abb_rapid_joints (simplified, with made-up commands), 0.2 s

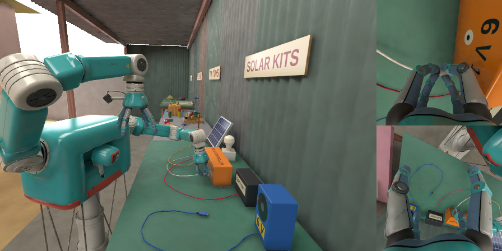R joints 131 49 -81 95 135 -98 -13, 333 -81 381, 0 0 -100, 0 100 0, 126, tips 0 -73 123, 72 0 123, 0 72 123, -72 0 123. L joints 54 55 -44 102 -113 98 115, 495 300 57, 16 6 -99, 40 91 12, 12, tips 0 14 122, 9 0 122, 0 -11 122, -16 0 123. Torso joints 534. Base. Camera 705 -660 545, -29 93 -22, 95 30 2
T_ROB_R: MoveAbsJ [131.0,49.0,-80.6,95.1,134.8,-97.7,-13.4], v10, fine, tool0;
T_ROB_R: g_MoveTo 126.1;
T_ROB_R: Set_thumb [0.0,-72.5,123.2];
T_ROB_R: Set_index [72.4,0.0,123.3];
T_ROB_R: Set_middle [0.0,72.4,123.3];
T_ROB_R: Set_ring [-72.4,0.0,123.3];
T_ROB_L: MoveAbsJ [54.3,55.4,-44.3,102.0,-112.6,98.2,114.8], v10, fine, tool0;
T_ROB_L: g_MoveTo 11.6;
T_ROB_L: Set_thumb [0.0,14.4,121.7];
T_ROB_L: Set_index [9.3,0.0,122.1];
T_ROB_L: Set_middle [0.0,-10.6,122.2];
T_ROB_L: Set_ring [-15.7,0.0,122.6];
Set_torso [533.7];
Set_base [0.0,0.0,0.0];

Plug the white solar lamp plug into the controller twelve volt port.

T_ROB_L: MoveAbsJ [54.7,55.1,-44.5,100.6,-113.2,97.8,114.3], v40, fine, tool0;
T_ROB_L: g_MoveTo 0.3;
T_ROB_L: Set_thumb [0.0,-7.0,108.2];
T_ROB_L: Set_index [-20.4,0.0,98.2];
T_ROB_L: Set_middle [0.0,20.3,97.0];
T_ROB_L: Set_ring [16.5,0.0,99.0];
Set_base [-0.1,0.0,0.0];
